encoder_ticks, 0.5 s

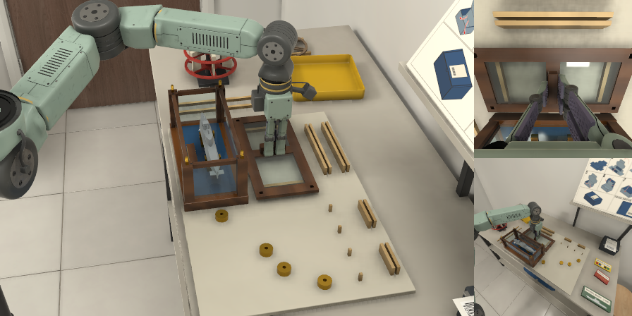R joints -61 103 90 90 77 90 -27, 758 153 46, 0 0 -100, -2 -100 0, 15. Torso joints 565. Base. Camera 458 -913 891, 16 76 -62, 98 -20 0
1349,3219,3074,3068,2926,3071,1743,15,565,0,0,2048

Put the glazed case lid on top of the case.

1350,3276,3022,3033,2872,3131,1758,0,565,0,0,2048
